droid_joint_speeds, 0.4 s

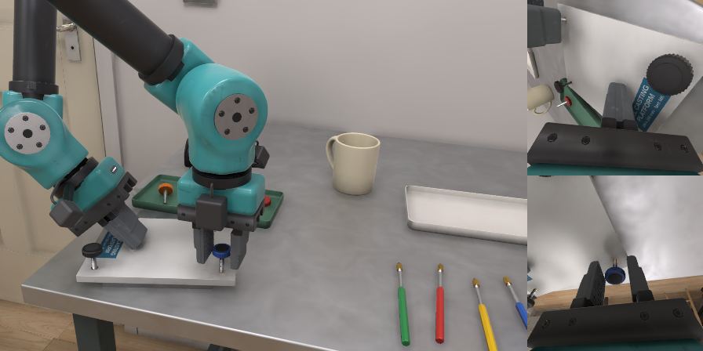R joints -15 53 88 -26 48 131, 701 -99 51, 0 0 -100, 99 -12 0, 33. L joints -26 51 128 -126 45 61, 568 -55 35, 64 7 -76, -76 -9 -65, 0. Camera 806 -615 396, -10 91 -41, 99 12 3

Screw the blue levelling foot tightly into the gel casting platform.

[0.00, 0.00, 0.00, 0.01, -0.01, -1.98, 0.66, 0.00, 0.00, 0.00, 0.00, 0.00, 0.00, 1.00]
